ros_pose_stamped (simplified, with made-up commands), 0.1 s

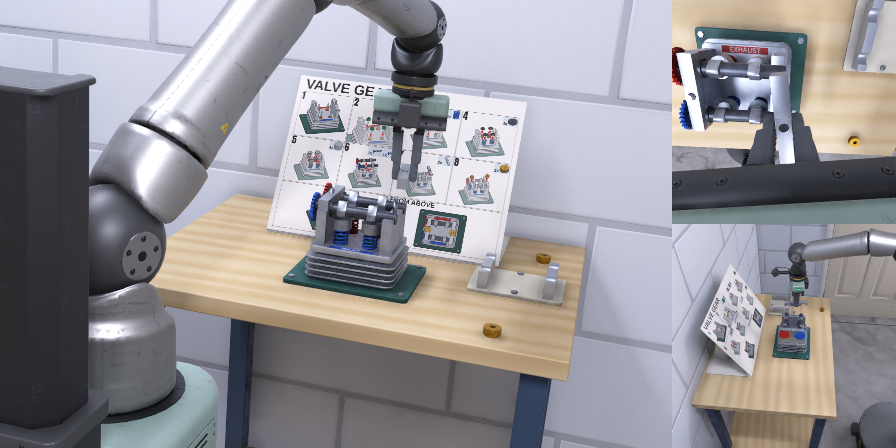R 636 -182 186, -1 0 -100, 15 -99 0, 15. Camera -807 -461 545, 92 24 -29, 28 -96 8
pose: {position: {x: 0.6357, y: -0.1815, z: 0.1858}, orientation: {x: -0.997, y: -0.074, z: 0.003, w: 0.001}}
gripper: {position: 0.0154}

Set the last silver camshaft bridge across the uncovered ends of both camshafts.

pose: {position: {x: 0.6422, y: -0.1717, z: 0.1668}, orientation: {x: -1.000, y: -0.008, z: 0.003, w: 0.001}}
gripper: {position: 0.0000}
